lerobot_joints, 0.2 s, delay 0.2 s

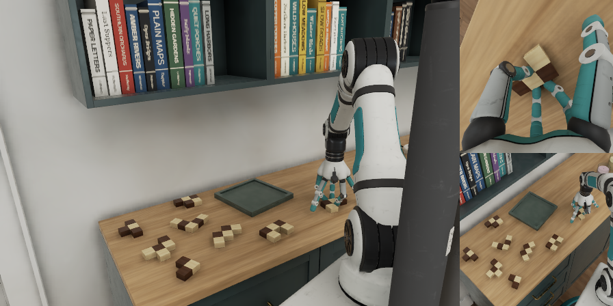R joints 49 26 104 0 50 -28, 407 -394 22, 0 0 -100, 93 -36 0, 29, tips 0 -23 146, 99 -32 140, 13 18 146, -13 18 146, -97 -32 142. Torso joints 616. Base. Camera -170 560 564, 72 -62 -32, -66 -75 -4
{"j1.pos": 48.6, "j2.pos": 25.9, "j3.pos": 104.1, "j4.pos": -0.1, "j5.pos": 50.0, "j6.pos": -27.7, "grip.pos": 18, "thumb_x.pos": 0.0, "thumb_y.pos": -22.8, "thumb_z.pos": 146.1, "index_x.pos": 99.0, "index_y.pos": -32.1, "index_z.pos": 139.9, "middle_x.pos": 12.6, "middle_y.pos": 18.2, "middle_z.pos": 146.1, "ring_x.pos": -12.5, "ring_y.pos": 18.2, "ring_z.pos": 146.1, "little_x.pos": -96.6, "little_y.pos": -31.8, "little_z.pos": 142.1, "t1.pos": 616.4, "forward.pos": 0.0, "left.pos": 0.0, "turn_left.pos": 0.0}

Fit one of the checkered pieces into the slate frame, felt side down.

{"j1.pos": 47.6, "j2.pos": 23.5, "j3.pos": 102.6, "j4.pos": -0.1, "j5.pos": 53.9, "j6.pos": -26.6, "grip.pos": 9, "thumb_x.pos": 0.0, "thumb_y.pos": -14.2, "thumb_z.pos": 142.3, "index_x.pos": 89.5, "index_y.pos": -28.7, "index_z.pos": 145.4, "middle_x.pos": 10.4, "middle_y.pos": 12.1, "middle_z.pos": 143.7, "ring_x.pos": -10.4, "ring_y.pos": 12.1, "ring_z.pos": 143.7, "little_x.pos": -100.1, "little_y.pos": -33.1, "little_z.pos": 139.4, "t1.pos": 616.4, "forward.pos": 0.1, "left.pos": 0.0, "turn_left.pos": 0.0}
